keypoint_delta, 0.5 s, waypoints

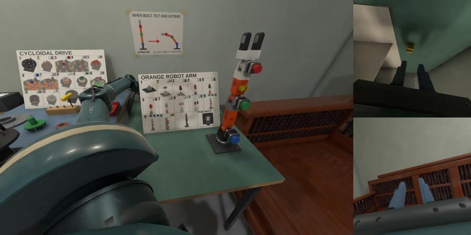R 670 193 -221, 90 -33 28, 30 1 -96, 31. L -127 342 704, 70 70 15, -7 -14 99, 26. Base. Head 52 33. Camera 409, 0 55 84, 100 0 0

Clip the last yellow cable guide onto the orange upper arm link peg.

R500500500 L506549500507499490503497490 B500500500 E500500
